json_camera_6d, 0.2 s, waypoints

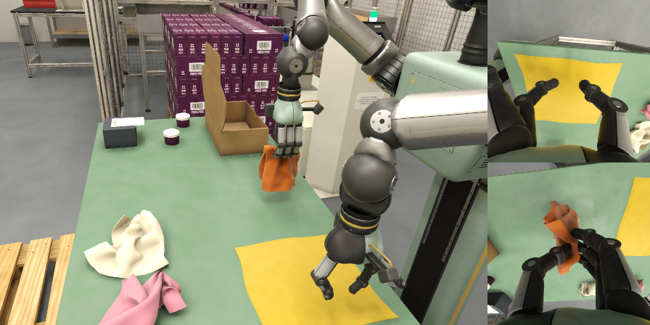R 105 -34 959, -5 88 48, 25 47 -85, 0, tips 0 -4 141, 23 13 147, 0 13 148, -23 13 146. L 175 224 632, -3 88 48, -96 10 -25, 32, tips 0 26 145, 23 -103 129, 0 -24 146, -23 -102 129. Base. Camera 587, 4 -88 -48
{"right": {"position": [0.105, -0.034, 0.959], "rotation": [0.967, -0.078, 0.241, 0.249, 0.472, -0.846], "gripper": 0.000, "thumb": [0.000, -0.004, 0.141], "index": [0.023, 0.013, 0.147], "middle": [0.000, 0.013, 0.148], "ring": [-0.023, 0.013, 0.146]}, "left": {"position": [0.175, 0.224, 0.632], "rotation": [0.262, 0.473, -0.841, -0.964, 0.098, -0.246], "gripper": 0.032, "thumb": [0.000, 0.026, 0.145], "index": [0.023, -0.103, 0.129], "middle": [0.000, -0.024, 0.146], "ring": [-0.023, -0.102, 0.129]}, "base": [0.000, 0.000, 0.000]}

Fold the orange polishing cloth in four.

{"right": {"position": [0.105, -0.034, 0.959], "rotation": [0.967, -0.078, 0.241, 0.249, 0.472, -0.846], "gripper": 0.000, "thumb": [0.000, 0.013, 0.130], "index": [0.023, 0.013, 0.147], "middle": [0.000, -0.008, 0.139], "ring": [-0.023, 0.013, 0.146]}, "left": {"position": [0.175, 0.224, 0.632], "rotation": [0.262, 0.473, -0.841, -0.964, 0.098, -0.246], "gripper": 0.032, "thumb": [0.000, 0.026, 0.145], "index": [0.023, -0.102, 0.129], "middle": [0.000, -0.024, 0.146], "ring": [-0.023, -0.102, 0.129]}, "base": [0.000, 0.000, -0.001]}
